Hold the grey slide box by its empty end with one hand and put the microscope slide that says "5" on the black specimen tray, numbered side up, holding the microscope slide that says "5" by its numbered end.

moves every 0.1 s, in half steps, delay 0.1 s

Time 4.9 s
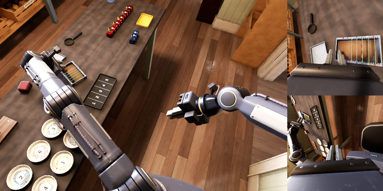C558 R531652327440579512572560464005e614575265 L404700417516578561563539433016e445633324

L501514498
L501506498
L501500498
L502498497500500500485
hold
hold
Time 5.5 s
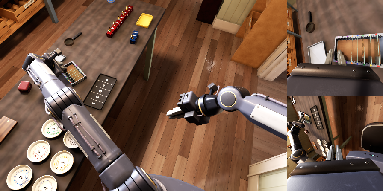C558 R531652327440579512572560464005e614575265 L404702417516578561563540433016e445635324

L501498498
hold
hold
hold
hold
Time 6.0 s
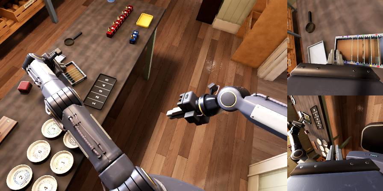C558 R531652327440579512572560464005e614575265 L404702417516578561564539433005e445635325

R492500497504494498500 L505494493500500500500
R480502498508488496500 L508488489497500498500
R464504499513480495500 L514476483492500494500
R456508500517474493500 L519466479488500489500
R448510500520470492500 L526458474485500487500
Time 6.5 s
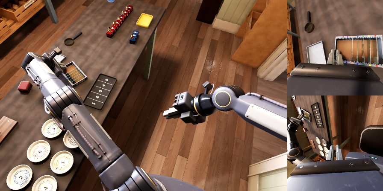C558 R526652327441580512577560477005e610577269 L406699414519580558565534432004e446631324

R444510502521470491500 L530456468483502486500
R446508501521470491500 L542458459482508484500
R447508502520470492500 L550462450480516483500
R447510502520468492500 L557470445482524484500
R446510501520468492500 L558484443484530488500
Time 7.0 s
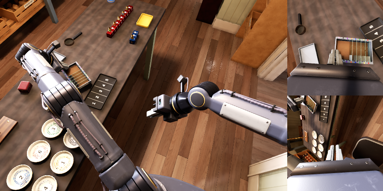C558 R511655328445583510583554510005e600580276 L416689405534584542563513423002e448622323

R446508501520470492500 L562490441487532491500
R444508502521470491500 L566490439489534492500
R447508502521470491500 L565490436492536494500
R446510501520468492500 L566490434495538497500
R446510501520468492500 L566490434497538498500
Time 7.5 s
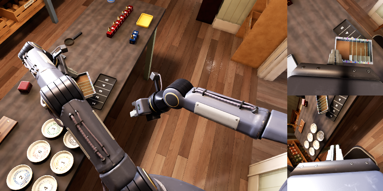C558 R496658329449585510580542544005e587585282 L432687389548585521537501407002e452610319

R447510502520470492500 L568490435498536499500
R446510501521470491500 L566492434498538499500
R447508502520470492500 L565492436500536500500
R446508503520470492500 L565492436500536500500
R446510503522470493500 L566490434498538499500
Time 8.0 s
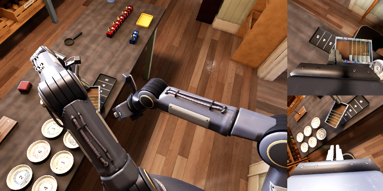C558 R481661331453587512565526571005e574592286 L449686372553585503505501400002e458597313

R447510502520470492500 L562490436498538499500
R446512503520468492500 L562492436500536500500
R442518503520468492500 L558492438500534500500
R444528502520472492500 L550492447498528499500
R453542504516480494500 L535494464498520499500
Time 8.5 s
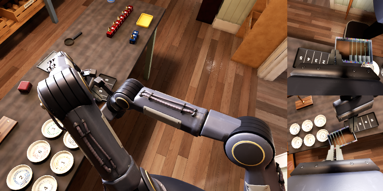C558 R466666332455588515543507590005e559601287 L465684356551585486473500404002e463588306

R467548506510488497500 L522496476500514500500
R480540503506494499500 L511496488
R492524501
R498510499
hold
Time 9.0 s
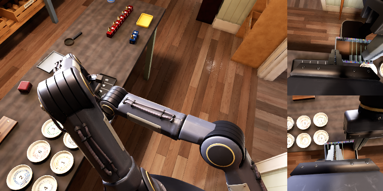C558 R459676333456588517535500594005e553608288 L469684352550585482465501406002e464586305

hold
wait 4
R500502497
R498508496
R495514497501500498500
R494518498504500498500
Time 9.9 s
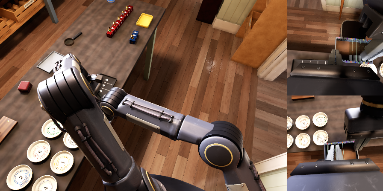C558 R459677333457588517535499594005e553609288 L469684352550585482465501406002e464586305

R494518498
R496516499
R497514500
R498514499
R498510499
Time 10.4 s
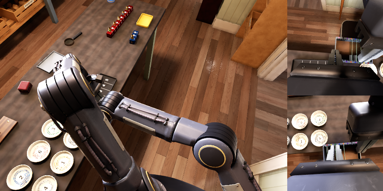C558 R457682334457588518535498594005e550611288 L469684352550585482465501406002e464586305

R501506498
hold
hold
R501498498
R501498498500500500495
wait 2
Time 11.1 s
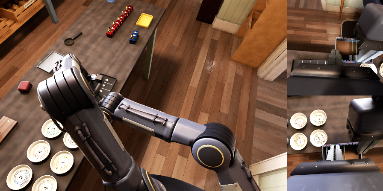C558 R457683334457588518535498594005e550612288 L469684352550585482465501406002e464586305

hold
hold
hold
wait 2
R501494496
R501488496
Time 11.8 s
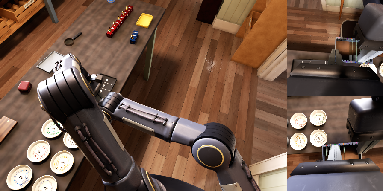C558 R457683334457588518535498594000e550612288 L469684352550585482465500406002e464586305

R501480496
R502474497
R505468496
R509468494
R511474491
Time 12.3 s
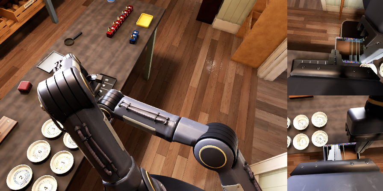C558 R457677334457588518535498594000e552609287 L469684352550585482465500406002e464586305

R510482493
R508488496
hold
hold
hold
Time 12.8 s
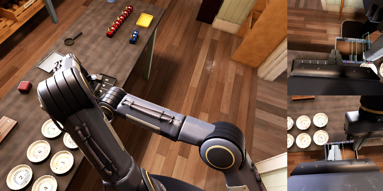C558 R459674333457588518535498594000e553607287 L469684352550585482465501406002e464586305

L494498505498496499500
L484496516498490499500
L467498533500482500500
L451498548502472501500
L438498559500466500500
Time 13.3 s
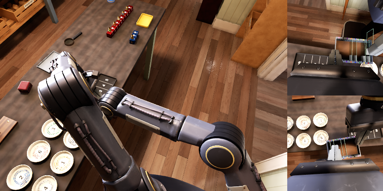C558 R459674333457588518535498594000e553607287 L462684360552585488478500403002e462590308

R501498498 L434498566500464500500
R503494502498504503500 L430498571500462500500
R503492510497510508500 L430498571502462501500
R505492521494520513500 L430498568502462501500
R505496528491526516500 L429498569502462501500
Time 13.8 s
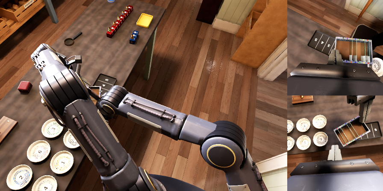C558 R459673336454587519542503590000e554606288 L443684378553585506511500401002e456603317

R504502532489530519500 L430498568503462502500
R502508536489532519500 L429498569506462502500
R502510536491530520500 L430496568509462504500
R500510534491530520500 L435498564513464506500
R503512537491530520500 L437496561516466509500
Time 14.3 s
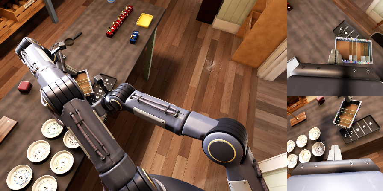C558 R460675345445580525564520574000e557608291 L424684397545585528544506410002e449619322

R502512536491530520500 L441498556519468511500
R502512536489530519500 L443498553521470515500
R502512536489530519500 L448500549521472515500
R502512538491532520500 L455512542518476513500
R502512538491532520500 L466528530513482509500
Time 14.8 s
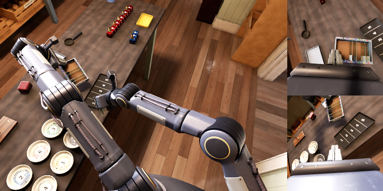C558 R460679356440573534576539551000e556612293 L409685411525582551563526427002e447625323

R502512536491532520500 L482536514508490506500
R503512537489532519500 L495536504
R503510534489530519500 L502530497
R503512537491530520500 L503528495
R503512537491530520500 L502528497500500500500
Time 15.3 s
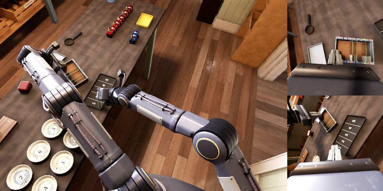C558 R460683366439566544578557524000e553617293 L407695413521581555566529431002e446629324

R503514537491532520500 L502528497
R503512537489530519500 L501526498
R505516538489530519500 L501522498
R506526536492532519500 L501516498
R505536531493528517500 L502508497
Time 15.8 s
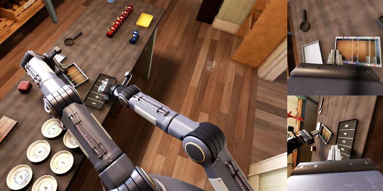C558 R461688377442560555570572496000e547625293 L407701413521581554566529431004e446633325

R503534520495518511500 L502502497
R503526510498508506500
R500512500
R502504497
hold
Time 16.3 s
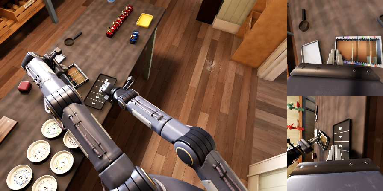C558 R461694380443558558565575488000e545631293 L407702413521581554566529431004e446633325

hold
hold
R500504497
R498512496
R496522495500502500500
R493526495
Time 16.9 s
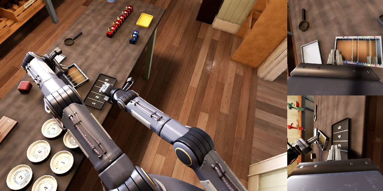C558 R460697380444558559565575488000e544633293 L407702413521581554566529431004e446633325

R493526495
R498518496
R501510498
R502504497
R502500497
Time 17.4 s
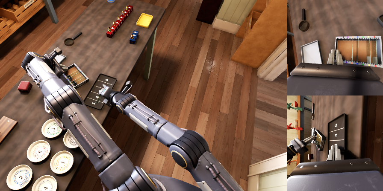C558 R459702380444558559565575488000e542638292 L407702413521581554566529431004e446633325

R502500497500500500510
R502500497500500500507
hold
hold
hold
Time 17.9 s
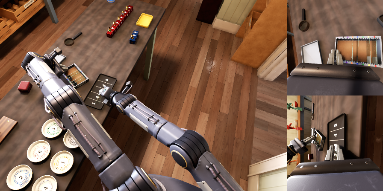C558 R459702380444558559565575488007e542638292 L407702413521581554566529431004e446633325

hold
hold
hold
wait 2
R501496498
hold
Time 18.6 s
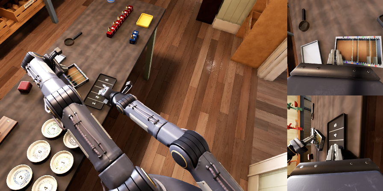C558 R459702380444558559565575488004e542638292 L407702413521581554566529431004e446633325

R502496497
hold
hold
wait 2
R502498497
R505498496 L501500498502500501512
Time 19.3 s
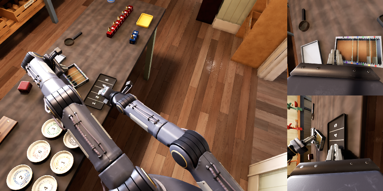C558 R459702380444558559565575488004e542637292 L407702413521581554566529431004e446633325

R508496496
R508494496
R506492495
R507490493
R509482491
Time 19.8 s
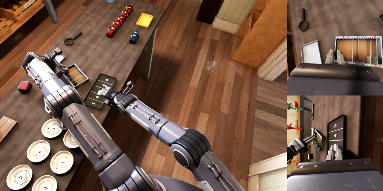C558 R461701379444558559565575488004e543634292 L407702413521581555566529431016e446633325

R508474489
R510462485
R516448482500500500540 L501496496
R521432473500500500540 L501490496
R525430469500500500540 L502480494
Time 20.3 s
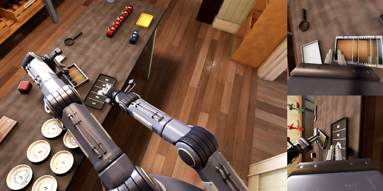C558 R464692376444558559565575488004e546620290 L407702413521581555566530431016e446633324

R522436472500500500540 L500462493
R516452477498500499540 L500446490500500500540
R509472487498500499536 L498428486500500500540
L496422482500500500540
L497434483500500500540
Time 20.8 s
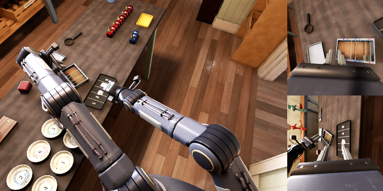C558 R468680371444559558565575487049e549609286 L406689411521581555566530431016e447623322

L499458487500500500540
L500478493500500500530
hold
hold
hold
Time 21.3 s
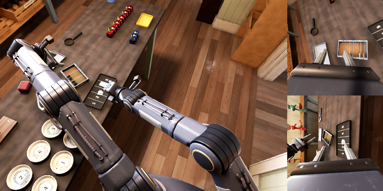C558 R468680371444559558565575487060e549609286 L406682409521581555566530431060e447620321

hold
hold
hold
hold
hold
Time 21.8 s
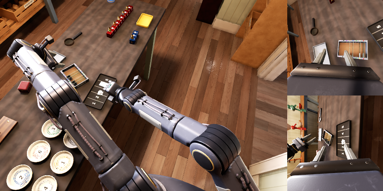C558 R468680371444559558565575487060e549609286 L406682409521581555566530431060e447620321

hold
hold
hold
hold
hold
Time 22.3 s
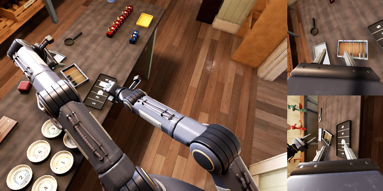C558 R468680371444559558565575487060e549609286 L406682409521581555566530431060e447620321

done
